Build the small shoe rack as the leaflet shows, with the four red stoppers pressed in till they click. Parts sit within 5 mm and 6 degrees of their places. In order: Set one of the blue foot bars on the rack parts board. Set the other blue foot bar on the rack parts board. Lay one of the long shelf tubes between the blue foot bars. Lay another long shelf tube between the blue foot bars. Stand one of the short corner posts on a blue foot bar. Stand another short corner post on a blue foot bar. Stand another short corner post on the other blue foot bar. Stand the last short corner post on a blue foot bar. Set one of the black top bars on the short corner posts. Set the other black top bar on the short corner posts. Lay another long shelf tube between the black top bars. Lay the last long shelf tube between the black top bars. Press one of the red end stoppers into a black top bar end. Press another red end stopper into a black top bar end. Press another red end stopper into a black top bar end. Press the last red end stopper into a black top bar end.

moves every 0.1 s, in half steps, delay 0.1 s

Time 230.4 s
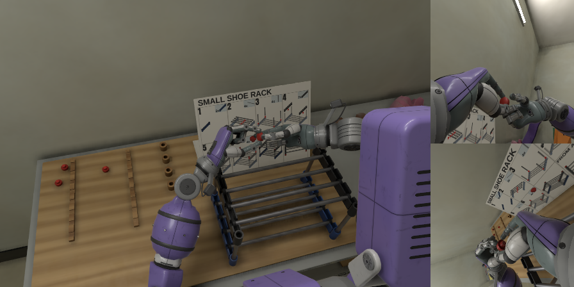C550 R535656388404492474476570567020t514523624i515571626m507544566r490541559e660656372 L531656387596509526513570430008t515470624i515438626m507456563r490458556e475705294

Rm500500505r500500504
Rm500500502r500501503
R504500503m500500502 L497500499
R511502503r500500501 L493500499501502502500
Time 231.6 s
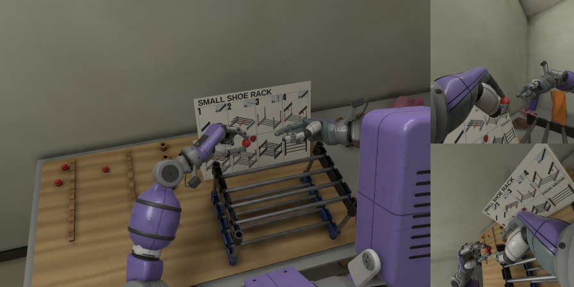C550 R551657390405518474487554583022t514522624i515573626m506543574r490540566e671651366 L522662387584549522479567429008t515470624i515438626m507456563r490458556e465689295

R542496493546486459500 L474524503494510560500
R542498493542484461500 L477524504494510558500
R539496492542480461500 L477524504492512559500
R538498490539476460500 L477524504491512558500
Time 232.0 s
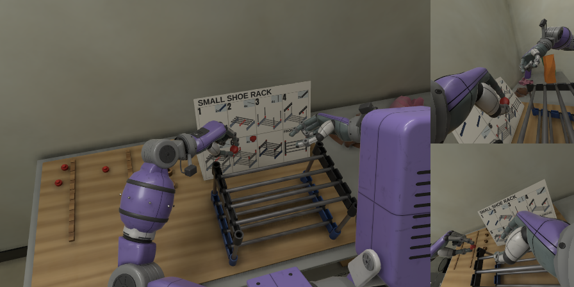C550 R560658388418553478491527596022t514522624i515573626m506543574r490540566e675644363 L516669387557581514449549429008t515470624i515438626m507456563r490458556e463678301

R539498492539474458500 L478526505490514556500
R537500493537472459500 L480528504489514554500
R536500491534470458500e504476491 L481530503489512550500e510466535
R536500491531470457500e502474492 L486534503492510539500e508476523
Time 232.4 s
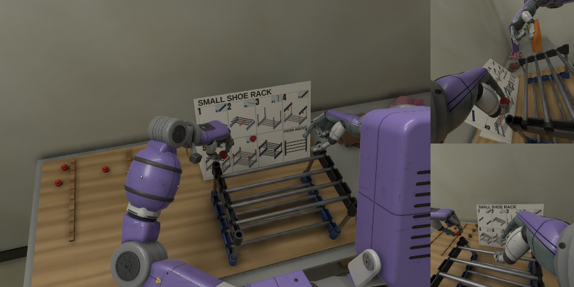C550 R569659387442579484477503597022t514522624i515573626m506543574r490540566e676641360 L509675387521598503428518433008t515470624i515438626m507456563r490458556e465670310

R536500491529468457500 L491532500493506524500
R536500491525464454500 L496526500496504514500
R536502491520466454500 L498516501
R532502491516468459500 L500506500
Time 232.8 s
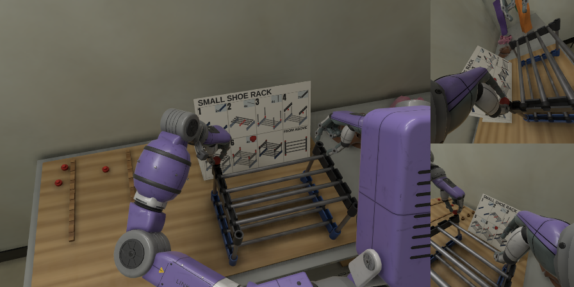C550 R579660385473596492454494588022t514522624i515573626m506543574r490540566e676636359 L506682388501600498423499437008t515470624i515438626m507456563r490458556e466667314

R526502493513474465500
R518502495510480476500
R509500500504490486500
R504500500
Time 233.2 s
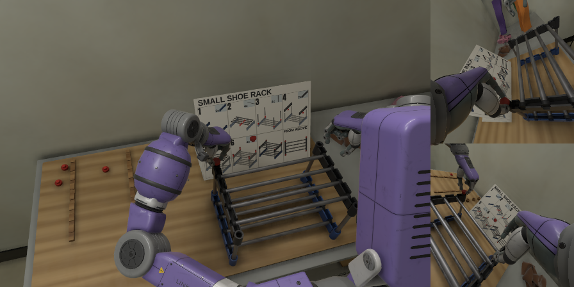C550 R585660384498600500437499577022t514522624i515573626m506543574r490540566e674634360 L506682387500600498422499437008t515470624i515438626m507456563r490458556e466667313

hold
hold
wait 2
L499502503
L499504503502500499500
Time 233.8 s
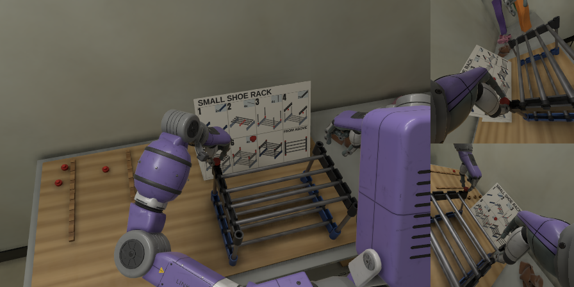C550 R586660384501600500436500576022t514522624i515573626m506543574r490540566e674633360 L506682388500600498422499437008t515470624i515438626m507456563r490458556e466667313

L501506502
L500506500502500499500t502486496m500499500r500499500
L500508500
L500510500
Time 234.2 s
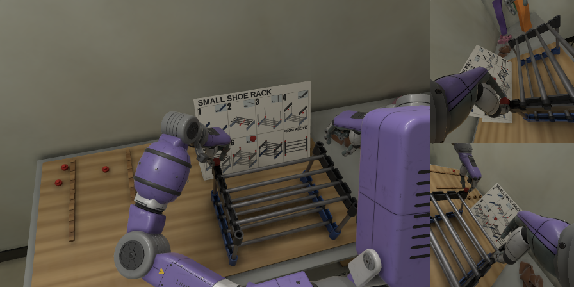C550 R586660384501600500436500576022t514522624i515573626m506543574r490540566e674633360 L506684388501600499422500437008t515470624i515438626m507455563r490457556e466668313

L500512500
L500512500
L500512500
L500512500
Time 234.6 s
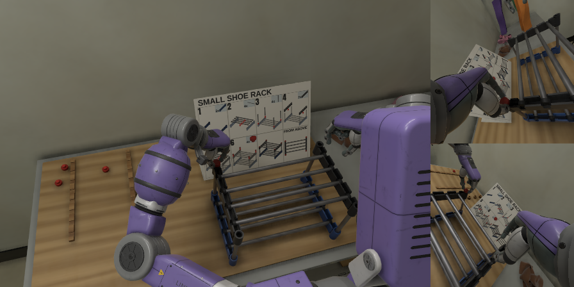C550 R586660384501600500436500576022t514522624i515573626m506543574r490540566e674633360 L506685388501600499422500437008t515470624i515438626m507455563r490457556e466669312

L498514501
L498514501
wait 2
L499506498t501493498i501508498
L500502500t501500500i500501500
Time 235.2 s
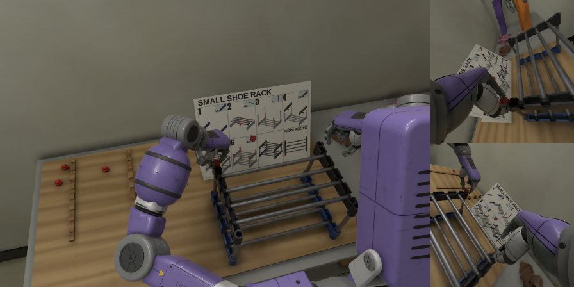C550 R586660384501600500436500576022t514522624i515573626m506543574r490540566e674633360 L506686388501600500422501437008t515470624i515438626m507455563r490457556e466669312

L500502500t500501500i500499500
L500502500t500501500i500498500
L500494500t500502500i500498500
L500480500t500502500i500498500
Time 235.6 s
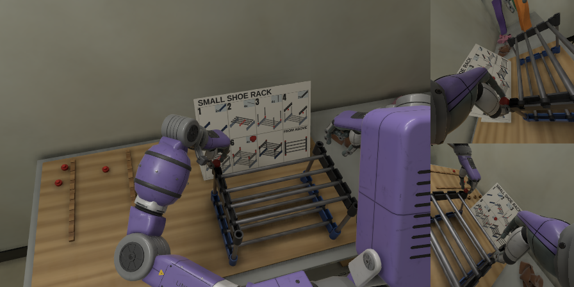C550 R586660384501600500436500576022t514522624i515573626m506543574r490540566e674633360 L506686388501600499422500437011t515472624i515436626m507455563r490457556e466669312

L500454500500502500500t500506500i500494499m500502503r500502504
L500432500501506502500t500504500m500502505r500501505
L501416502501508502500m500502507r500501505
L503416501501508502500i500499500m499500506r500501505
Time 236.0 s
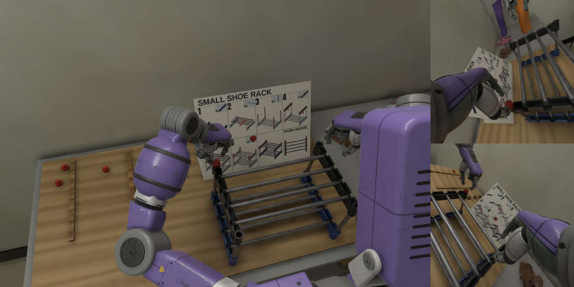C550 R586660384501600500436500576022t514522624i515573626m506543574r490540566e674633360 L506677388501600499421500438018t515476624i515431625m507457566r490458559e467665315

L500434500501506502500m499499506r500501505
L499456498500504500500m500500502r500501504
L500482500500502500500m500499502
hold
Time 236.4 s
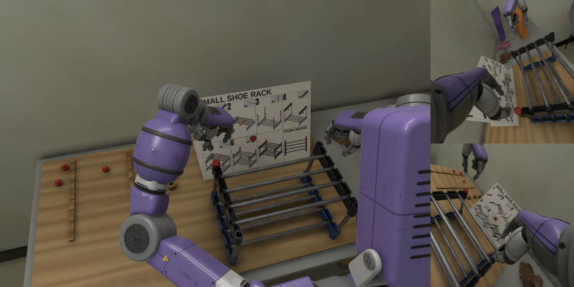C550 R586660384501600500436500576022t514522624i515573626m506543574r490540566e674633360 L506663388500600500419500442019t515477624i515429625m506457573r490459565e469658320

L500500500
Lm500500501
hold
B500503500
B500508500
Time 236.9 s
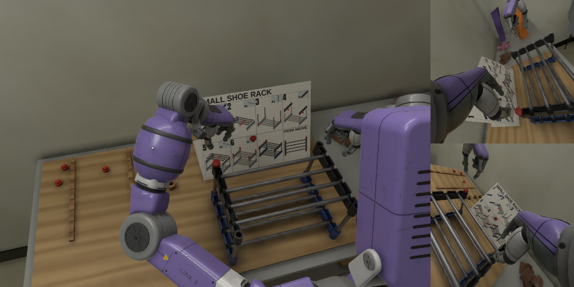C550 R586660384501600500436500576022t514522624i515573626m506543574r490540566e674633360 L506662388500600500418500442019t515477624i515429625m506457574r490460566e470658320

B500514500
B501519499
B501524499
B501529499
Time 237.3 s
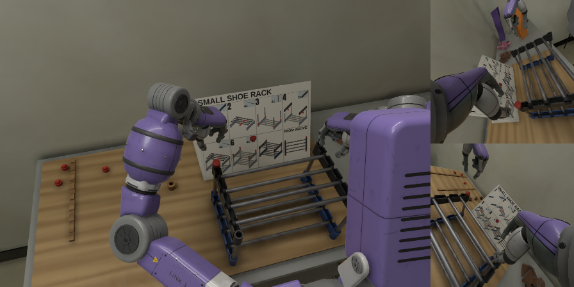C550 R580660383500600500436500577022t514522624i515573626m506543574r490540566e669633358 L500662386500600500418500442019t515477624i515429625m506457574r490460566e465658319

B501532500
B501534500
B501536499
B501537499
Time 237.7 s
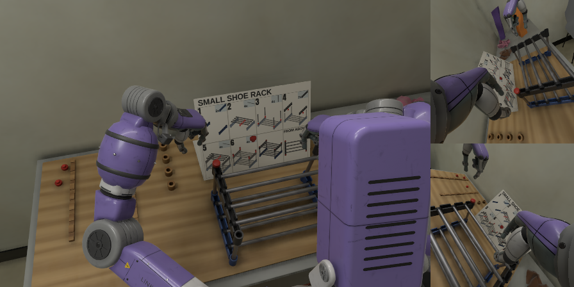C550 R566660379501600500436500577022t514522624i515573626m506543574r490540566e656633355 L487662383500600500418500442019t515477624i515429625m506457574r490460566e452658316

B501537499
B501536499
B501534499
B501531499
